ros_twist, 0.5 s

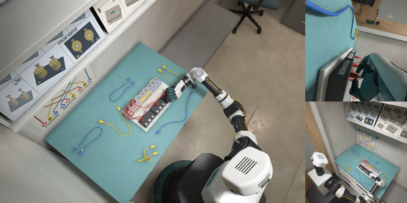R 533 -300 57, 73 52 -44, -52 84 13, 8, tips 17 31 106, 18 63 107, 7 44 72, -10 41 63, -21 39 57. Base. Camera 298 254 1272, 20 -36 -91, -81 -59 5

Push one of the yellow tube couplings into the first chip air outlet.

twist: {linear: {x: -0.140, y: -0.076, z: 0.081}, angular: {x: 0.00, y: 0.32, z: 0.07}}
gripper: {position: 0.014}
thumb: {thumb_x: -0.002, thumb_y: -0.001, thumb_z: 0.001}
index: {index_x: 0.000, index_y: -0.002, index_z: 0.000}
middle: {middle_x: -0.002, middle_y: 0.000, middle_z: 0.001}
ring: {ring_x: 0.000, ring_y: 0.000, ring_z: 0.004}
little: {little_x: -0.001, little_y: 0.000, little_z: 0.000}
cmd_vel: {linear: {x: 0.000, y: 0.000}, angular: {z: -0.002}}
